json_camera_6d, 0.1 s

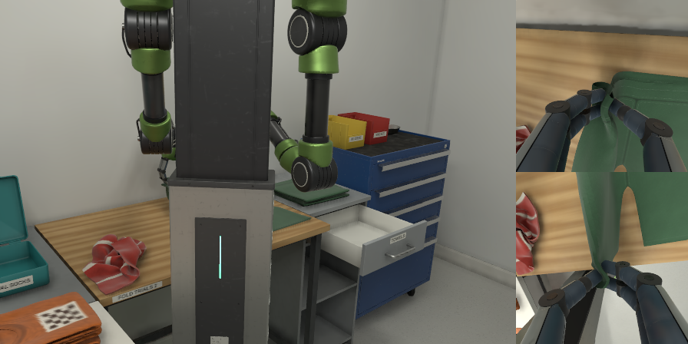R -98 8 1557, -17 96 23, 81 0 59, 0, tips 0 -8 145, 12 7 147, -12 7 146. L -365 33 1912, -21 97 14, 75 7 65, 1, tips 0 14 145, 12 -4 146, -12 -4 146. Base. Camera 1497, 3 -96 -28
{"right": {"position": [-0.098, 0.008, 1.557], "rotation": [-0.561, -0.288, 0.776, 0.809, 0.005, 0.587], "gripper": 0.000, "thumb": [0.000, -0.008, 0.145], "index": [0.012, 0.007, 0.147], "middle": [-0.012, 0.007, 0.146]}, "left": {"position": [-0.365, 0.033, 1.912], "rotation": [-0.622, -0.242, 0.745, 0.755, 0.067, 0.652], "gripper": 0.001, "thumb": [0.000, 0.014, 0.145], "index": [0.012, -0.004, 0.146], "middle": [-0.012, -0.004, 0.146]}, "base": [0.000, 0.000, 0.000]}

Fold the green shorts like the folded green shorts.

{"right": {"position": [-0.099, 0.008, 1.557], "rotation": [-0.562, -0.289, 0.775, 0.809, 0.005, 0.588], "gripper": 0.000, "thumb": [0.000, 0.015, 0.132], "index": [0.012, -0.012, 0.137], "middle": [-0.012, -0.010, 0.138]}, "left": {"position": [-0.366, 0.033, 1.912], "rotation": [-0.622, -0.243, 0.745, 0.755, 0.067, 0.652], "gripper": 0.000, "thumb": [0.000, -0.009, 0.133], "index": [0.012, 0.013, 0.138], "middle": [-0.012, 0.013, 0.137]}, "base": [0.001, -0.001, 0.000]}
